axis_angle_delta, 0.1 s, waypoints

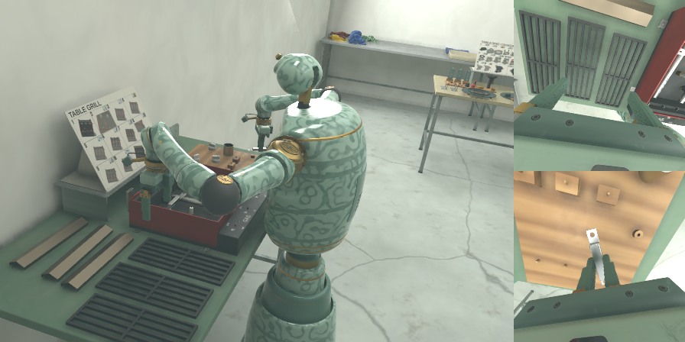R 346 -507 102, 1 0 -100, 47 -88 1, 15. L 383 399 236, -1 0 -100, 0 -100 0, 110. Base. Camera -195 1462 925, 24 -88 -42, -95 -31 10

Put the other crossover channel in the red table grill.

right position: 2.6 7.4 2.2; rotation: 0.03 0.00 1.00 9.9; gripper: 0.0
left position: 0.0 0.0 0.0
base: 0.0 0.0 0.0
